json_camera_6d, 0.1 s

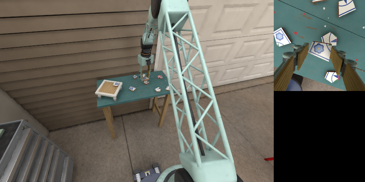R 80 -141 1144, 1 72 70, 87 -35 34, 64. Camera 800, 0 -72 -69
{"arm": {"position": [0.080, -0.141, 1.144], "rotation": [-0.492, -0.604, 0.627, 0.870, -0.351, 0.345], "gripper": 0.064}}

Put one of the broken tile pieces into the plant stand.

{"arm": {"position": [0.025, -0.142, 1.129], "rotation": [-0.225, -0.672, 0.706, 0.974, -0.158, 0.160], "gripper": 0.054}}
